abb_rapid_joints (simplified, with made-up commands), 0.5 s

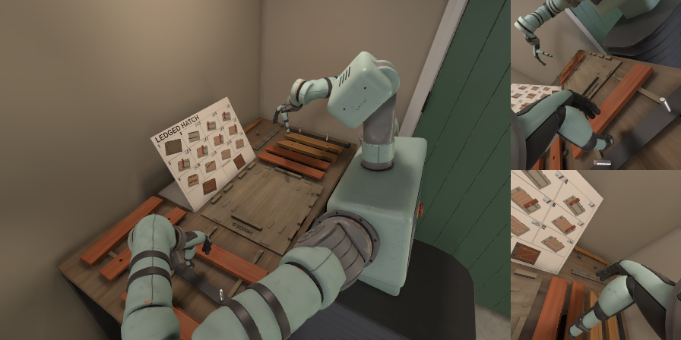R joints 82 98 -58 129 100 -100 116, 483 -343 192, 0 0 -100, 86 -50 0, 81, tips 13 -10 103, 18 89 104, 3 90 105. L joints 51 93 -43 118 144 -71 -45, 408 268 91, 0 -1 -100, 5 100 -1, 41, tips 13 -14 104, 18 -66 105, 4 -68 105. Torso joints 163. Base. Camera 57 564 713, 41 -68 -60, -85 -52 1
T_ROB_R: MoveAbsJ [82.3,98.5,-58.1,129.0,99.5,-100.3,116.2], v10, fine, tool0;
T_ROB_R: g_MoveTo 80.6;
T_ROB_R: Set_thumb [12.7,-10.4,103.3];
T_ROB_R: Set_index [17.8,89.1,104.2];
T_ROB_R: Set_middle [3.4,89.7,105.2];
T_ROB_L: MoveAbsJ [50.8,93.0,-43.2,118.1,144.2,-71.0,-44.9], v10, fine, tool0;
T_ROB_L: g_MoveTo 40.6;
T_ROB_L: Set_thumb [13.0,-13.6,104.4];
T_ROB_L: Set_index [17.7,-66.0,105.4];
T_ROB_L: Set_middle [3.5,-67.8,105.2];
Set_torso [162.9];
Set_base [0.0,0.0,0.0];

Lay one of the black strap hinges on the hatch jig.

T_ROB_R: MoveAbsJ [82.1,98.3,-58.3,129.0,99.2,-100.2,116.3], v10, fine, tool0;
T_ROB_R: Set_thumb [12.6,-10.3,103.3];
T_ROB_R: Set_index [17.8,89.0,104.3];
T_ROB_R: Set_middle [3.4,89.6,105.3];
T_ROB_L: MoveAbsJ [46.8,90.7,-46.0,112.8,142.0,-69.2,-53.4], v100, fine, tool0;
T_ROB_L: g_MoveTo 41.5;
T_ROB_L: Set_thumb [13.0,-11.9,104.9];
T_ROB_L: Set_index [17.7,-66.7,105.1];
T_ROB_L: Set_middle [3.5,-66.6,104.8];
Set_torso [164.3];
Set_base [0.0,0.1,0.0];
